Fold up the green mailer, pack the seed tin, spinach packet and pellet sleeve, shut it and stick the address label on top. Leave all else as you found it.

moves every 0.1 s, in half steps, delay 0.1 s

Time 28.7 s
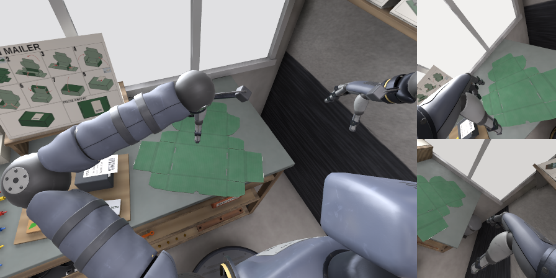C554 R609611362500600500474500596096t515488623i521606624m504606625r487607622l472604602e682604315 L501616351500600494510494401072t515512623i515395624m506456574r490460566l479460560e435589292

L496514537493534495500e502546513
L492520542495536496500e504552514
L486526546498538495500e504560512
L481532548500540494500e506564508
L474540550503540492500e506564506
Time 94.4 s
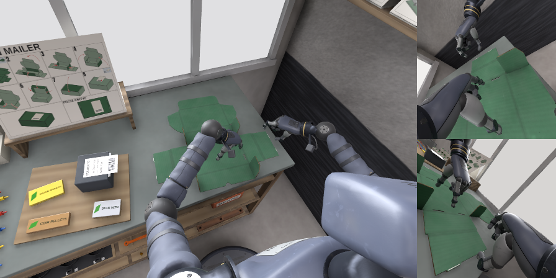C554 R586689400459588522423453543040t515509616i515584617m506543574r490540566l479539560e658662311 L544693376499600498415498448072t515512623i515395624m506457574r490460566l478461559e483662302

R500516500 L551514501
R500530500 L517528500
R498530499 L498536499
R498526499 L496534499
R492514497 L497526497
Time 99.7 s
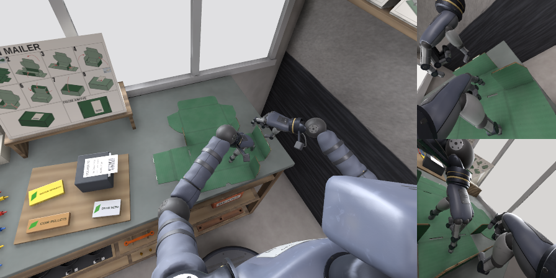C554 R569678396459589523422453542041t514507612i515584617m506543574r490540566l479539560e655662315 L553697377500600501415501447071t515513622i515396624m506457574r490460566l478461559e488663302

hold
hold
hold
Rt504492501
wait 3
Rt505493501
hold
hold
Rt505493501
hold
hold
Rt506493501
hold
hold
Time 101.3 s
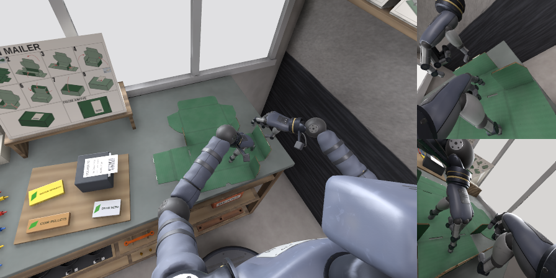C554 R570678396459589523422454542042t514507612i515584617m506543574r490540566l479539560e655662315 L553697377500600500415501447071t515513622i515396624m506457574r490460566l478461559e488663302

hold
hold
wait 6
R507504498
R520494498499498502500 L492522497
R539492492510494501500t503495500 L482496496
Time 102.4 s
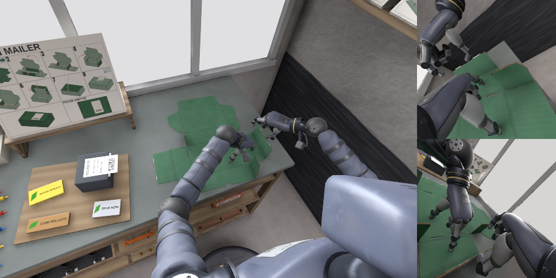C554 R572678395459589522422454542048t519501613i515584617m506543574r490540566l479539560e656661314 L553697377500600500415501447071t515512622i515396624m506457574r490460566l478461559e488663302

R555494483519492500500t498504502 L465472496496500505500t498495501
R557502471521494501500t496508503 L442470496t499500501i501508502
R551512463523496502500 L424484494t501503500i499493499
R542526460523498502500t498505501 L413498495t501504500i498488498
R536538460523498502500 L414504497i498488497
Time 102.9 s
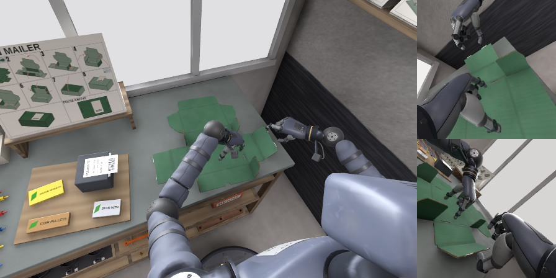C554 R585679389457583536421446529041t516508616i515584617m506543574r490540566l479539560e665660303 L538693375498600499415498447065t514510623i517404626m506457574r490460566l478461559e480663300

R525548460523498502500 L425518497
R513554464521500501500 L441532498
R485548476515500501500 L466538499
R459538490 L487536500
R452524498 L496530499
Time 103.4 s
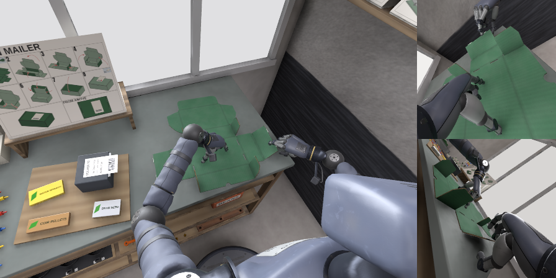C554 R585691380455575549421441518040t515509616i515584617m506543574r490540566l479539560e661669285 L523698375500600500415500447073t515513623i516393623m506457574r490460566l478461559e470663294

R455512501
R460504501 Li499502501
R466496501
R475476500 Lt500498501i498503501
R481458500 Li499503501
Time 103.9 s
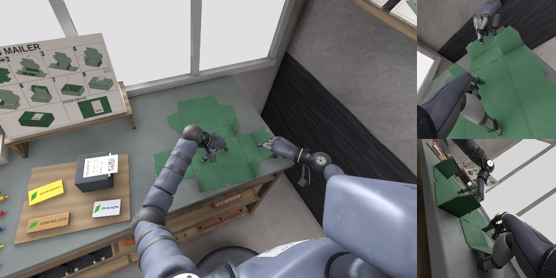C554 R576691380456575549421441519040t515509616i515584617m506543574r490540566l479539560e659671287 L524698375500600500415500448073t515514623i516393623m506457574r490460566l478461559e470664294

R479448499
R473444497
R466444494 Lt501497501
R458448494t500501500
R451454493 Li499503501
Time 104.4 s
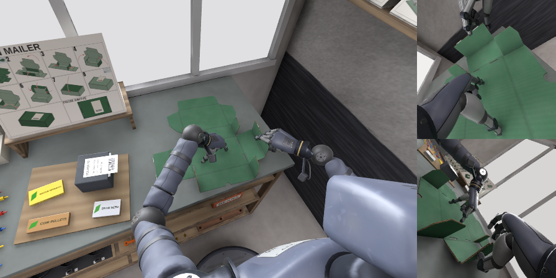C554 R569676378456575549421441518040t515508616i515584617m506543574r490540566l479539560e660668292 L524698375500600500415500448073t515513622i515394623m506457574r490460566l478461559e470664294

R445458493 Lt501496501
R439460491
R434464489t501501500
R430478488 Li499504501
R434486489496498499500
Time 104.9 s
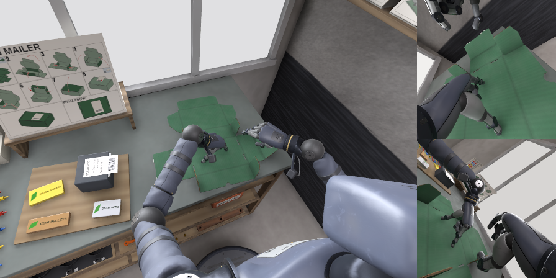C554 R552664374456575549421441518039t515509616i515584617m506543574r490540566l479539560e648674299 L524698375500600500415500448072t515512622i515393623m506457574r490460566l478461559e470664294

R458472506484484490500e462488571 Lt501496501
R479456522471470479500t500498503i500504506 L496518501t501496501i499506502
R484476533465468468500t500494508i500506509 L492474499497498501500
R478504532466470465500t500495507i500503505 L480424495501496498500t500495501i499512504
R470516525469472461500t498491505i500508503 L448406484508490490500t499498501i500506502
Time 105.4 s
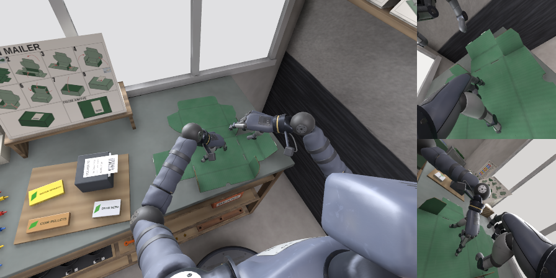C554 R543659377464590523409461512047t515505621i515590624m506543574r490540566l479539560e637668321 L522693375500600500415500447067t516509623i514398625m506457574r490460566l478461559e469663294

R459520515472474460500t502497502i500502501 L413422469515484482500t500496501i501505501
R437534497480482465500t501490501i501510501 L393444462519480475500t500496501i501501499e434516411
R418550480488488473500t501498500i501501500 L382458462520478473500t500493500i501504499e440518398
R414556467495492479500t499491499i500508499 L379472464520476473500t500493499i500502499
R417556460499496485500 L380484468519474475500i500505499
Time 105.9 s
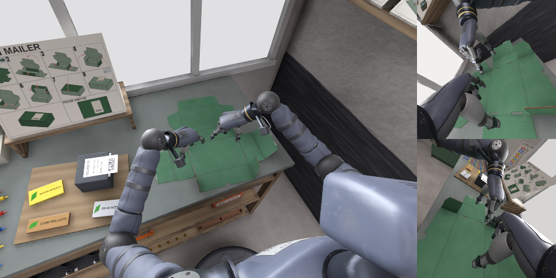C554 R525671374495600499400495498060t515496625i515598626m506543574r490540566l479539560e613655340 L493675366520596520430528434053t515500625i515406625m506457574r490460566l478461559e451665271

R422562457501498490500t500492498i500508498 L379508476520468479500t500497499i500505497
R425570459502498494500t500496499 L382536486518464485500t500496495i500506494
R432576459501500496500 L401566499514466490500t500495493i500505493
R441572464 L423582507508472494500i500503494
R466546477 L458558506503484497500t500496498i500503498
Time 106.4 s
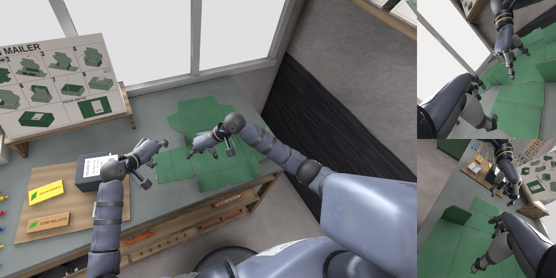C554 R506690363502600499400502497072t515488623i515606624m506543574r490540566l479539560e598661335 L465686364523589540457546423041t516492618i515415618m506457574r490460566l478461559e450670250

R490514492 Lt499500499i499500499
R501500498500500500500 L502502501t498499498
L503502499499500502500t499500498
hold
Li501500500
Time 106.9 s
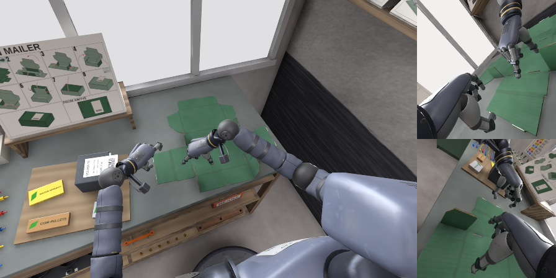C554 R504692362502600499400502497072t515488623i515606624m506543574r490540566l479539560e597661334 L463689364522588541458547422039t514490616i514415617m506457574r490460566l478461559e451670250

hold
R500510500 L500508500
R498526499 L500524500
R498538499 L499532502
R497538501 L497530501
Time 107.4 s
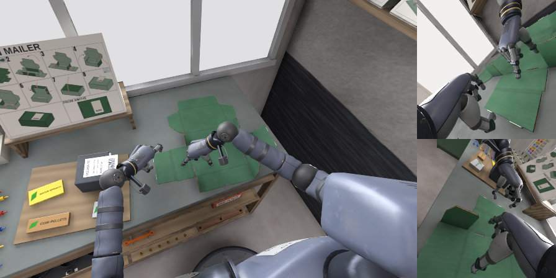C554 R504696362502600499400502497072t515488623i515606624m506543574r490540566l479539560e597662333 L463692364522589541458547422039t514490616i515415617m506457574r490460566l478461559e451671250

R500528500 L504520501
L514510503
L514504507t501501500
Rt501502501 L508504507
L507498505
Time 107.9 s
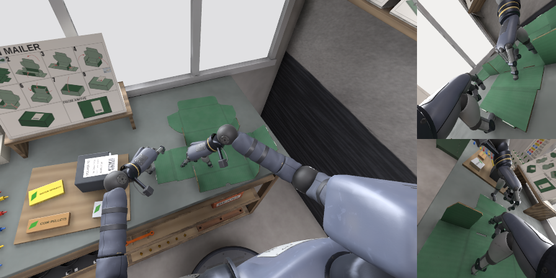C554 R503698362500600500400500497073t514486622i515605624m506543574r490540566l479539560e597663332 L465695364522589541458546422040t513491616i515415617m506457574r490460566l478461559e453672250

Rt501503501 L507488505
L507478505t504499499
Ri501501500 L509474505
Rt501504501 L513472507t505498499
L518472509t506497499
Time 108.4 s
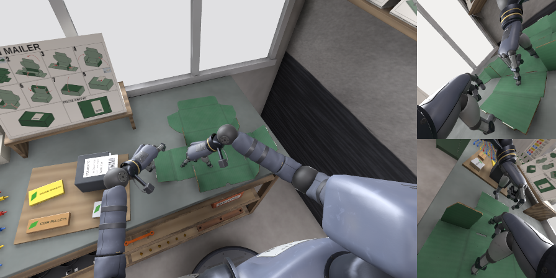C554 R503698362500600500400500497073t515486622i515605624m506543574r490540566l479539560e597663332 L466690365521589541458546422042t512493616i515415617m506457574r490460566l478461559e452671250

L524474511
Ri502501500 L528476512t507496499
Rt502504502 L534480512t508496500e510508514
L540484514t509496500e516510516
L545488518
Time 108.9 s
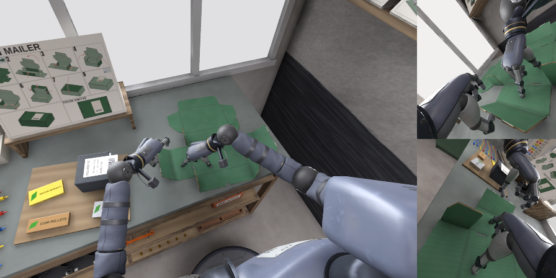C554 R503698362500600500400500497073t515487622i515605624m506543574r490540566l479539560e598663332 L471681366521589541458546422040t512491615i515415617m506457574r490460566l478461559e451671253

Rt502505501i502501500 L548496519t509498500
Ri502501500 L547506517t506501501
L545510516
Rt501505501 L533512514t501506502
L514510507t500507502
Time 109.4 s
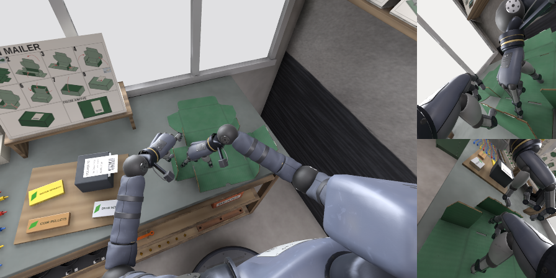C554 R504698362500600500400500497073t516488623i516607623m506543574r490540566l479539560e597663332 L484679370522589541458546422034t520485615i515415617m506457574r490460566l478461559e456673259

R500524500 Lt498508502
R498524499t501505502 Lt497509502
Ri501498501 Lt497510501
Lt497510501
Rt500505502 Lt496511501
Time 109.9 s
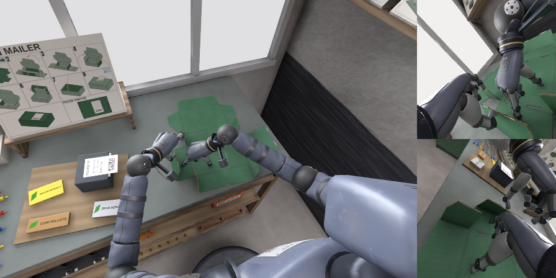C554 R503698362500600500400500497073t515487623i516606624m506543574r490540566l479539560e597663332 L484679370522588541458547422036t518487616i515415617m506457574r490460566l478461559e456673259

R502524501i500499500
Rt500506502 Lt496512500
hold
R502524501 Lt497512500
hold
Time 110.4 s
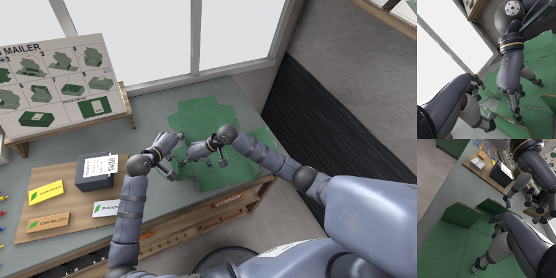C554 R503698362500600500400500497073t515487623i515606623m506543574r490540566l479539560e597663332 L484678370522588541458547422039t515490615i515415617m506457574r490460566l478461559e456673259

Rt501506502
Lt498510500
Rt501507502i501498501
Lt499509500
Lt499508500
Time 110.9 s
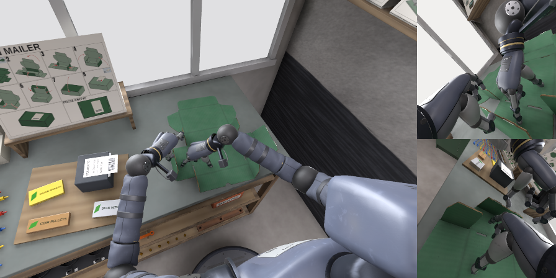C554 R504698362500600500400500497073t515487623i515606623m506543574r490540566l479539560e597663332 L484678370522588541458547422039t514491615i515415617m506457574r490460566l478461559e456673259

Ri501497501 L497516503t500508499
Ri501496501
Ri501495501 Lt500509500
Rt501507502i501494502 Lt500508500
Ri501492502 Lt500508500
Rt501508502i501491503
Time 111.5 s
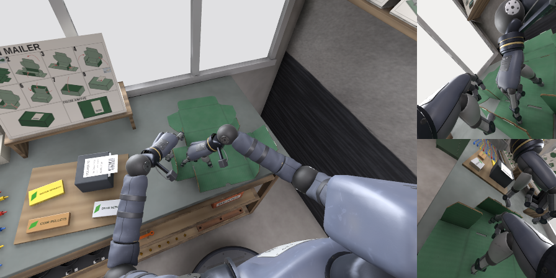C554 R503698362500600500400500497073t515487623i515606623m506543574r490540566l479539560e597663332 L484678370522588541458547422040t514491613i515415617m506457574r490460566l478461559e456673259

Ri501489503 Lt501508500
Ri501488504
Rt501509503i501486504
hold
Rt501510503 Lt502508501
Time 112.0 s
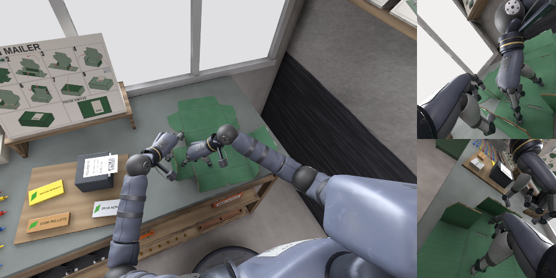C554 R503697362499600500400499497073t515486622i515604624m506543574r490540566l479539560e597663332 L484678370522588541458547422041t514492612i515415617m506457574r490460566l478461559e456673259

hold
Rt501511503
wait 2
Rt501511503
Rt501512503i502487503
Lt503508501
hold
Rt501512503 Lt503508500
hold
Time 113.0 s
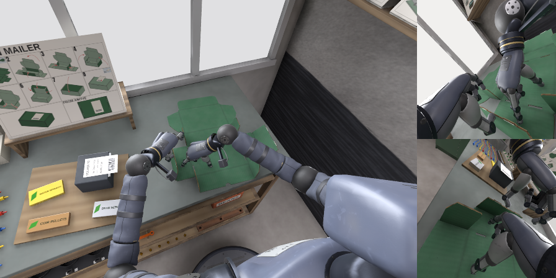C554 R503697362499600500400499497072t515487623i516604624m506543574r490540566l479539560e597663332 L484678370522588541458547422041t515492613i515415617m506457574r490460566l478461559e456673259

Rt501513503i501487503
Rt501512503 Lt501502500
Rt501510503 Lt500500501
Rt500509502
Rt500508502 Lt499500500
hold
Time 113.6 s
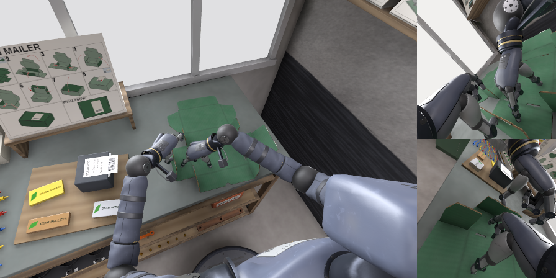C554 R503697362499600500400499497072t515487623i516603624m506543574r490540566l479539560e597663332 L484680370522588541458547422049t516500613i515415617m506457574r490460566l478461559e456673258

Rt500507502 Lt499500500
Ri501488503
hold
Rt500507502
Rt500507501
hold
Lt500499500
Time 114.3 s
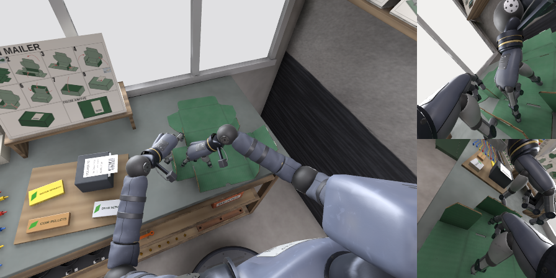C554 R503697362499600500400499497072t515486622i515603624m506543574r490540566l479539560e597663332 L484680370522588541458547422049t514500613i515415617m506457574r490460566l478461559e456673258

Rt500506501
Ri500488503
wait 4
L495502502
Rt500505501i501488503 L480492497
R508520503 L464482487500502500500
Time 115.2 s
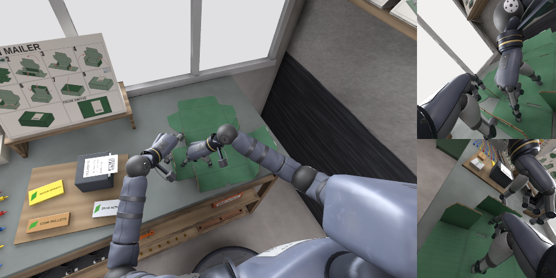C554 R503697362499600500400499497071t515488622i515603624m506543574r490540566l479539560e597663332 L482679370522588541458547422049t514500613i515415617m506457574r490460566l478461559e455673258

R516496508499502496500 L455482471507506505500
R530470517 L451492457512508508500
R551470529t500500501 L459502447516506510500t501495502
R570484537t500497500i500507498 L470514441519504511500t501492502e500502422
R576496542t500496500i499512497 L480526438519504511500e515508416
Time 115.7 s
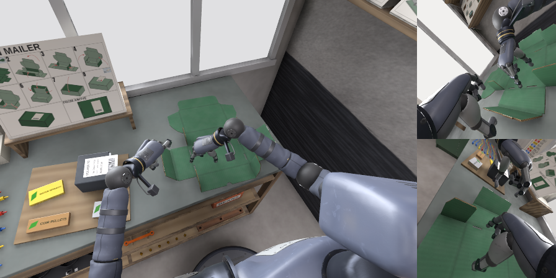C554 R514693368501600500400501498063t515490624i516593627m506543574r490540566l479539560e605662335 L471678358517584551451552430044t515496615i515415617m506457574r490460566l478461559e450670242

R574502543i499512497 L486538442519502511500t500495501
R565518538 L496550450521500512500
R551532529i500502499 L508556460521500512500
R528538516 L526550486514500507500
R509536505 L540540512
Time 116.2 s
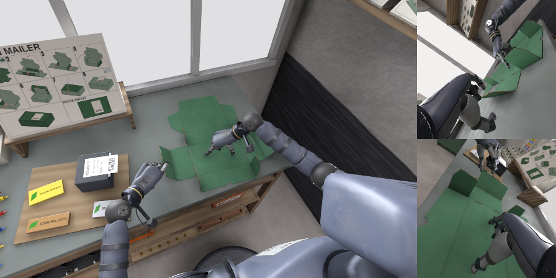C554 R529697376500600500400500498071t515488623i515604624m506543574r490540566l479539560e615662334 L472690347510575565445559441040t515491616i515415617m506457574r490460566l478461559e461674225

R504528501 L541524523
R504528501i500502499 L536512523
L537510522
Rt500502501i501503499 L539510522
Ri501504499 L530496517m500499504
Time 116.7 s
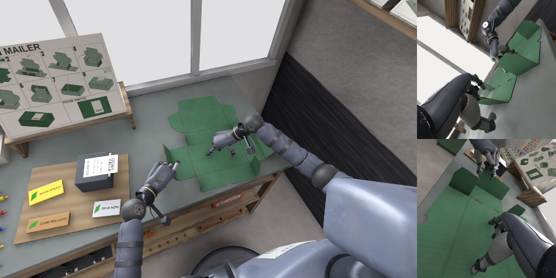C554 R528698376499600501400499497072t514486622i514604624m506543574r490540566l479539560e615662334 L481689351510574566445560442040t515491616i515415617m506457568r490460566l478461559e464677229

Rt501503501 L521478514m500499505
L520458516m500500505
Ri501503499 L524444515
L533444516e512510532
L537450515m500500499e520514535
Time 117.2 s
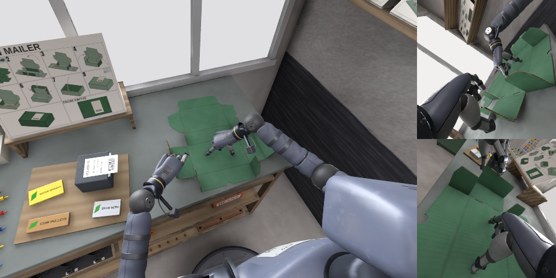C554 R529698377500600501400500498072t516488623i516606624m506543574r490540566l479539560e615662334 L489678354510575565444559441040t515491616i515415617m506456575r490460566l478461559e465679235

L521472512m500500499
Ri500502499 L506492506
Lt501500499
hold
hold
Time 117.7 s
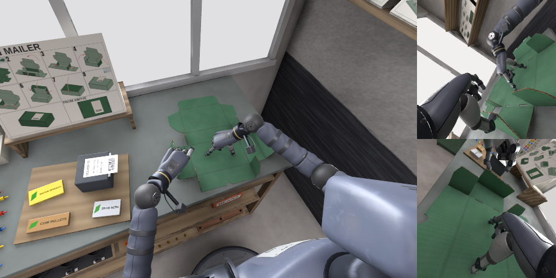C554 R529698377500600500400500498072t516487623i515605624m506543574r490540566l479539560e615662334 L492674355510575565444559441040t514491615i515415617m506456574r490460566l478461559e467680238

Rt499503501
L498506506
Ri500503499 L499506508t502499500
hold
Rt499504501 L500504506
hold
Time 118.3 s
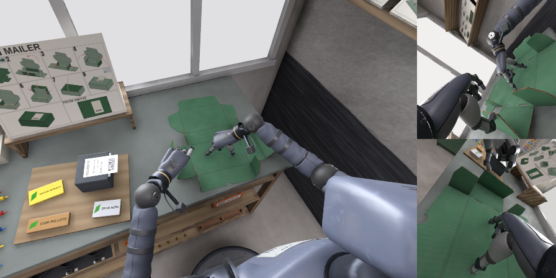C554 R529698376500600500400500498072t515487623i515606624m506543574r490540566l479539560e615662334 L492674355510575565444559441040t516491615i515415617m506456574r490460566l478461559e467680238

L499504504
L499506504497502501500t500499500i500501500
L494520506493508508500t500495500i500505500m500500499r500500499
L489534507487514512500t500494499i500506499m500500498r500500498l500500498
L483538507484518516500m500500497r500500497
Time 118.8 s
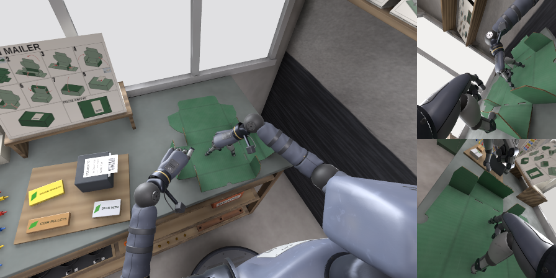C554 R529698376500600500400500498072t515488623i515606623m506543574r490540566l479539560e615662334 L491677355509578562440554442037t515489615i515418617m506456574r490460566l478461559e462678240

L481536506483520517500t500497500l501499498
L479534505481520519500t500498500r500499498
Ri500501500 L477532505481520519500t500498500i500501500m500500499
L475524506483520519500t500497499i500502499m500500499l500500499
Rt499504501 L476518507484518520500t501496499i501503499m500500498r500500499
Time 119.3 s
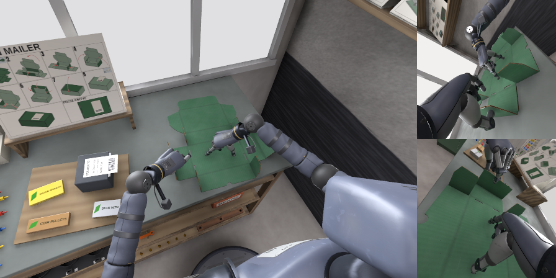C554 R529698376500600500400500498073t515487623i515606623m506543574r490540566l479539560e615662334 L486685355506587548423535447031t515485614i515422616m506456571r490459563l479460557e453673247

L476516507484516520500t501496499i501504499l500500499
L479512505486514516500t501496499i501504499r500500499
Ri499500500 L487506506492508510500t500497498i500503498
Lt500497498i500503498
Lt500497498i500503498m500500499r500499499
